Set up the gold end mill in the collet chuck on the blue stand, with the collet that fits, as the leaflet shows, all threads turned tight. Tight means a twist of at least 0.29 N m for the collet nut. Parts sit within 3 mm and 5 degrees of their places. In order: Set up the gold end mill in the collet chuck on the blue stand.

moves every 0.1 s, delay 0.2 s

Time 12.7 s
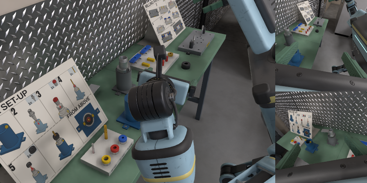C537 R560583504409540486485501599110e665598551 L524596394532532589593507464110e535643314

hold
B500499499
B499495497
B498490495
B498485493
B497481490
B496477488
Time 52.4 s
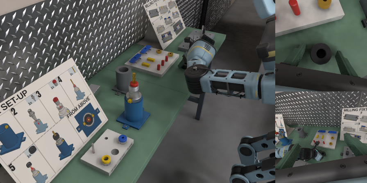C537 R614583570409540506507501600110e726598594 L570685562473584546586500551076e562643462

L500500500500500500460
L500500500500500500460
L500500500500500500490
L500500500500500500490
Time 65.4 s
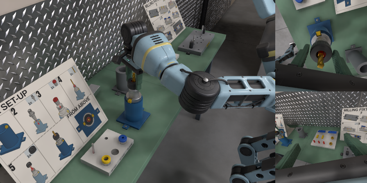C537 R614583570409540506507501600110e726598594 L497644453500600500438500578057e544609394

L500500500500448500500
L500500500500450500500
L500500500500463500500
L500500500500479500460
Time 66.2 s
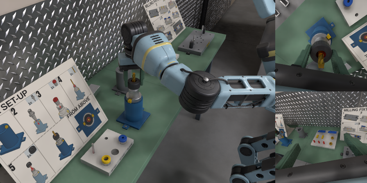C537 R614583570409540506507502600110e726598594 L497644453500600500402499482049e544609394

L500500500500500500490
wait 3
L500500500500522500500
L500500500500544500500
L500500500500552499500e501498499
L500500500500553500500
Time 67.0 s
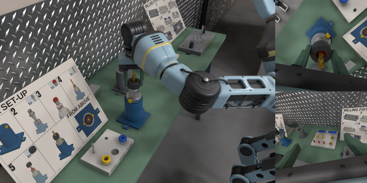C537 R614583570409540506507501600110e726598594 L497644453499600500400499503049e544609394

L500500500500553500500
L500500500499553500500
L500500500499554500500
L500500500499554500500
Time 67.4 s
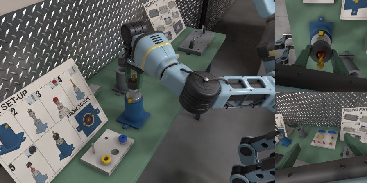C537 R614583570409540506507501600110e726598594 L497644453500600500432499574049e544609394

L500500500499554500500
L500500500499553500500
L500500500499553500500
L500500500499554500500e501497499
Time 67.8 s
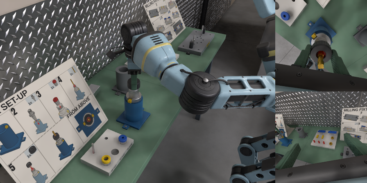C537 R614583570409540506507502600110e726598594 L497644453500600501506499600049e544610394

L500500500499553500500
L500500500499553500500
L500500500499553501500
L500500500499553501500
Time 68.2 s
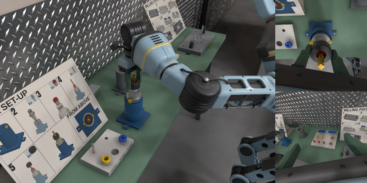C537 R614583570409540506507502600110e726598594 L497644453500600501576499565049e544609394

L500500500499553501500
L500500500500554501500
L500500500500554501500
L500500500500554501500
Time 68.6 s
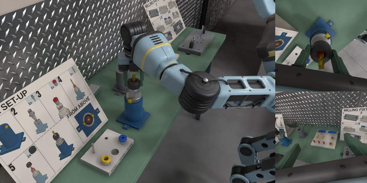C537 R613583570409540506507501600110e726598594 L497644453501600500600499491049e544610394

L500500500500553501500e500497499
L500500500500553501500
L500500500500553501500
L500500500500553501500
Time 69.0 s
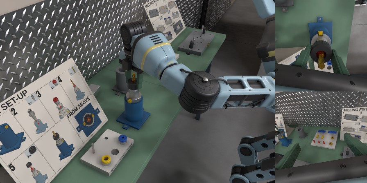C537 R613583570409540506507502600110e726598594 L497644453501600500563499422049e544609395

L500500500500554500500
L500500500500553500500
L500500500500553500500
L500500500500550500500
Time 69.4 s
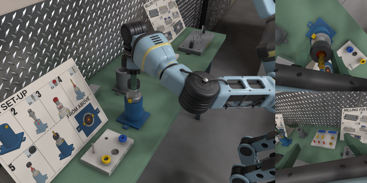C537 R614583570409540506507502600110e726598594 L497644453500600499488499401049e544610395

L500500500500537500500
L500500500500521500510
L500500500500509500509
hold
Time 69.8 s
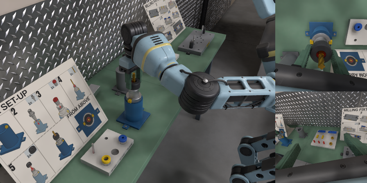C537 R614583570409540506507501600110e726598594 L497644453500600500432500427050e544610394

hold
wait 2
L500500500500478500500e500497500
L500500500500456500500
L500500500501448500500
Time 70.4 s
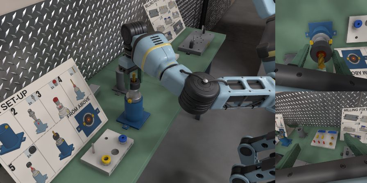C537 R614583570409540506507501600110e726598594 L497644453500600500428500430058e544610394

L500500500501447500500
L500500500500447500500
L500501500500447500500
L500501500500447500500e500498500
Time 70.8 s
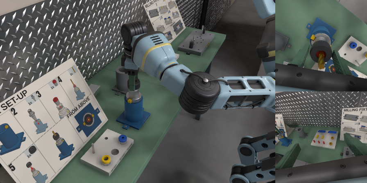C537 R614583570409540506507501600110e726598594 L497644453500600500492500400058e544610394

L500500500500447500500
L500499500501447500500
L500500500501447500500
L500500500500447500500
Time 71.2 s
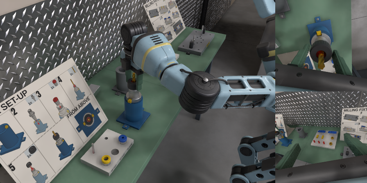C537 R614583570409540506507501600110e726598594 L497644453500600500566500425058e544609394

L500500500500447500500
L500500500500447500500e501497498
L500500500500447500500
L500500500500447500500
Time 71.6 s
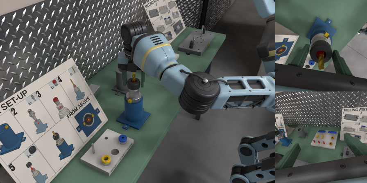C537 R614583570409540506507502600110e726598594 L497644453500600500600500494058e544610394

L500500500500447500500
L500500500500447500500
L500500500500447500500
L500500500500447500500
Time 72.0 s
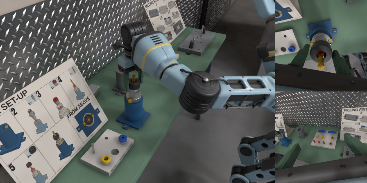C537 R614583570409540506507502600110e726598594 L497644453500600500574500568058e544609394

L500500500500447500500
L500500500500447500500e500498500
L500500500500447500500
L500500500500447500500
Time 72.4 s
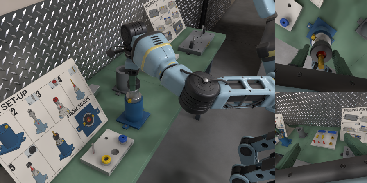C537 R614583570409540506507501600110e726598594 L497644453500600500503500600058e544610394

L500500500500447500500
L500500501500447500500
L500500501500447500500e500496500
L500500500500448500500
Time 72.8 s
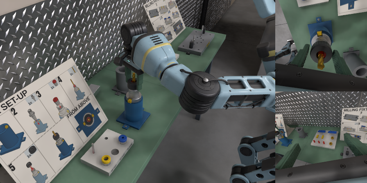C537 R614583570409540506507501600110e726598594 L497644453500600500430500572058e544610394

L500499499500450500500
L500500500500463500500
L500501500500479500460
L500500500500490500460
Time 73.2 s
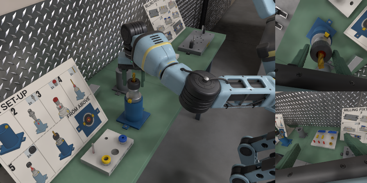C537 R614583570409540506507502600110e726598594 L497644453500600500400500503058e544609394

L500499500500496500460
L500499500500499500490
L500499500500499500490
L500499500500500500490
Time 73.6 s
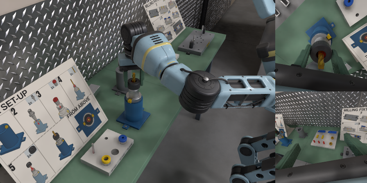C537 R613583570409540506507501600110e726598594 L497645453500600500402500482049e544609394

hold
L500499500500500500500
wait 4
L500498500
hold
hold
L500498500500522500500
L500498500500544500500
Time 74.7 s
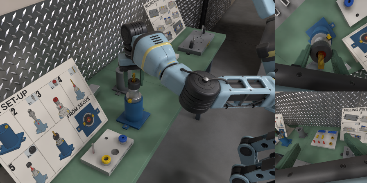C537 R613583570409540506507501600110e726598594 L497645453500600500402500481049e544609394

L500498500500553500500
L500498500500553500500
L500498500500553500500
L500498500500553500500
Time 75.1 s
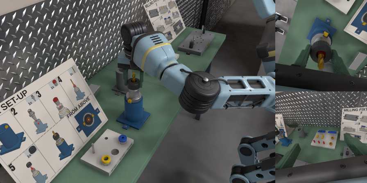C537 R613583570409540506507501600110e726598594 L497645453500600500406500533049e544609394

L500498500500553500500e500495500
L500498500500554500500
L500498500500553500500
L500498500500553500500
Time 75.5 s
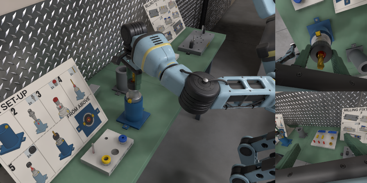C537 R613583570409540506507501600110e726598594 L497645453500600500457500591049e544609394

L500498500500554500500
L500498500500554500500
L500498500500553500500
L500498500500553500500
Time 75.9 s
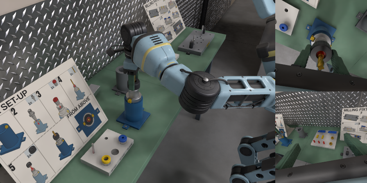C537 R613583570409540506507501600110e726598594 L497645453500600500535500594049e544609394

L500498500500554501500
L500498500500553501500
L500498500500553500500
L500498500500553500500e501496499
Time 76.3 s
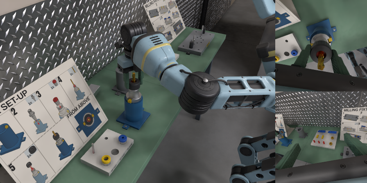C537 R613583570409540506507501600110e726598594 L497645453500600500592500539049e544610394

L500498500500553501500
L500498500500554501500
L500498500500553501500
L500498500500553501500
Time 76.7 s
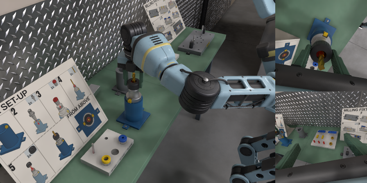C537 R613583570409540506507501600110e726598594 L497645453500600500592500462049e544609394

L500498500500553501500
L500498500500554501500
L500498500500554500500
L500498500500553500500
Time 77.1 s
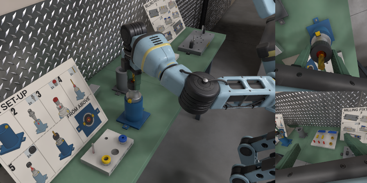C537 R613583570409540506507502600110e726598594 L497645453500600500537500407049e544610394

L501498500500553500500
L501498500500551500500e500496500
L501498500500537500500
L500498500500521500510
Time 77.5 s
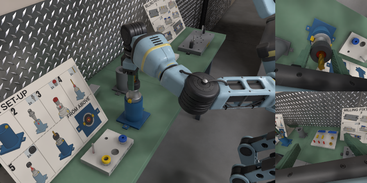C537 R613583570409540506507502600110e726598594 L497645453500600500459500409049e544610394

L500498500500509500508
hold
hold
hold
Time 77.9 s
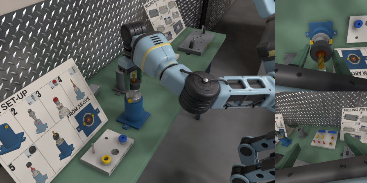C537 R614583570409540506507501600110e726598594 L497644453500600500428500430057e544609394

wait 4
L500501500
hold
L500501500
hold
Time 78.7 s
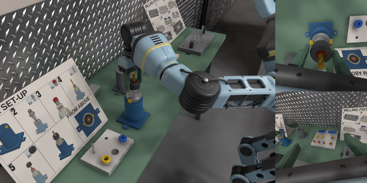C537 R614583570409540506507502600110e726598594 L497645453500600500428500430057e544609394

hold
hold
L500500500500478500500
L500500500500456500500
L500500500500448500500
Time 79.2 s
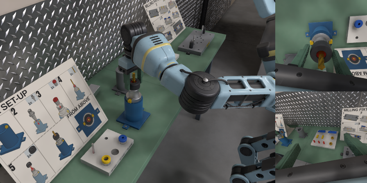C537 R614583570409540506507501600110e726598594 L497645453500600500431500428057e544610394

L500500500500448500500
L500500500500447500500
L500500500500446500500
L500499500500447500500e500497500
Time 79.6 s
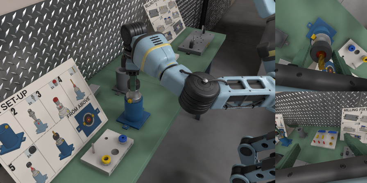C537 R614583570409540506507501600110e726598594 L497645453500600500502500400057e544610394

L500499500500447500500
L500500500500447501500
L501501500500447500500
L500500500501447500500
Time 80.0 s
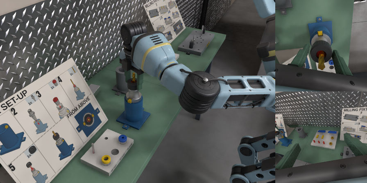C537 R614583570409540506507502600110e726598594 L497645453500600500573500432057e544609394

L500500500500447500500
L500500500500447500500e501496498
L500500500500447500500
L500499500500447500500
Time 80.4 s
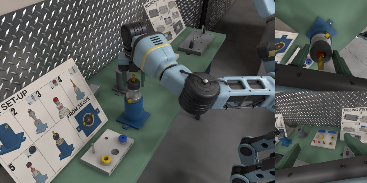C537 R614583570409540506507501600110e726598594 L497645453500600500600500505057e544610394

L500500500500447500500
L500500500500447500500
L500500500500447500500
L500500500500447501500
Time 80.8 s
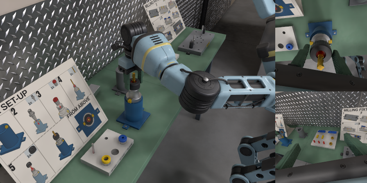C537 R614583570409540506507502600110e726598594 L497645453500600500567500575057e544609394

L500500500500448500500
L500500500500447500500
L500500500500447500500
L500500500500448500500e500497500
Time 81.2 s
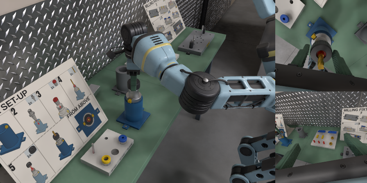C537 R614583570409540506507501600110e726598594 L497645453500600500493500600057e544610394

L500500500500447500500
L500500500500447500500
L500501500500447500500
L500500500500447500500
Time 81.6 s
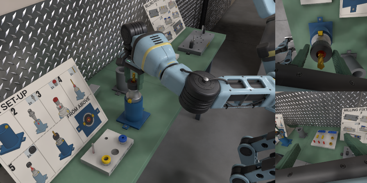C537 R614583570409540506507501600110e726598594 L497645453500600500424500565057e544609394

L500500500500450500500
L500500500500464500500
L500500500500479500460
L500500500500490500460
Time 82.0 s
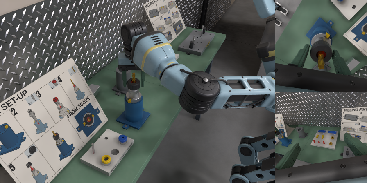C537 R614583570409540506507502600110e726598594 L497645453500600500400500496057e544610394

L500500500500496500460
L500500500500498500490
L500500500500499500490
L500500500500500500490
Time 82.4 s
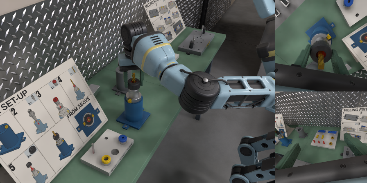C537 R613583570409540506507501600110e726598594 L497645453500600500402500481049e544610394

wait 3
L500500500500523500500e501496498
L500500500500545500500
L501500500500553500500
L501500500500553500500
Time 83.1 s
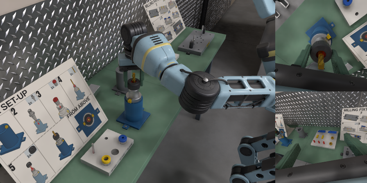C537 R614583570409540506507501600110e726598594 L497645453500600500400500494049e544609394

L501500500500553500500
L501500500500553500500
L501500500500553500500
L501500500500553500500
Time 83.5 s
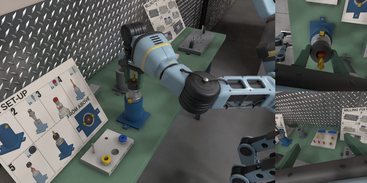C537 R613583570409540506507502600110e726598594 L497645453500600500426500567049e544609394

L501500500500553500500
L501500500500553500500
L501500500499554500500e501497499
L501500500499554500500
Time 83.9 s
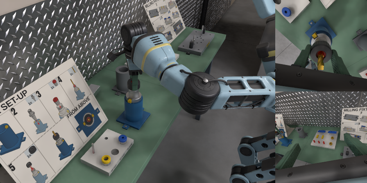C537 R613583570409540506507502600110e726598594 L497645453500600500496500600049e544610394

L501500500499553500500
L501500500499553500500
L501500500499554500500
L501500500500553500500
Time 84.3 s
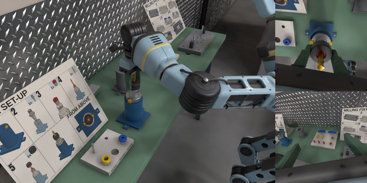C537 R613583570409540506507501600110e726598594 L497645453500600500569500572049e544609394

L501500500500553500500
L501500500500553500500
L500500500500554500500
L500500500500553500500
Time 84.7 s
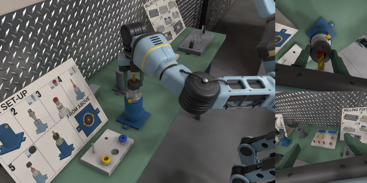C537 R613583570409540506507502600110e726598594 L497645453500600500600500501049e544610394

L500500500500553500500e501496498
L500500500500553500500
L500500500500554500500
L500500500500553500500
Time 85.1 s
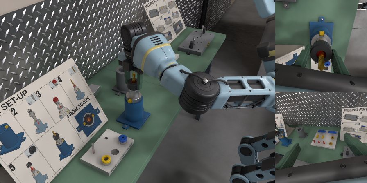C537 R613583570409540506507502600110e726598594 L497645453500600500570500429049e544610394

L500500500500553500500
L500500500500554500500
L500500500500553500500
L500500500500550500500
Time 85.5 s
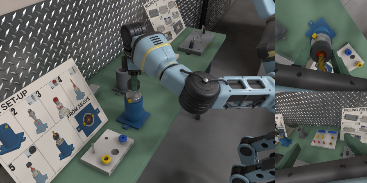C537 R614583570409540506507501600110e726598594 L497645453500600500498500400049e544610394

L500500500500536500500
L500500500500521500510
L500500500500510500508
hold
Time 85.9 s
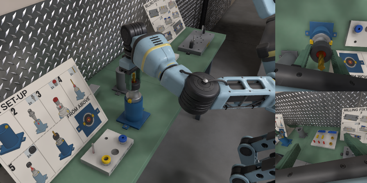C537 R614583570409540506507501600110e726598594 L497645453500600500434500425049e544610394

hold
hold
hold
L500500500500477500500
L500500500500455500500
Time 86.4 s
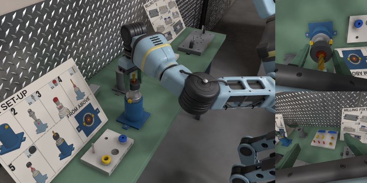C537 R614583570409540506507501600110e726598594 L497645453500600500428500431057e544610394

L500500500500447500500e500497500
L500500500500447500500
L500500500500448500500
L500501500500448500500
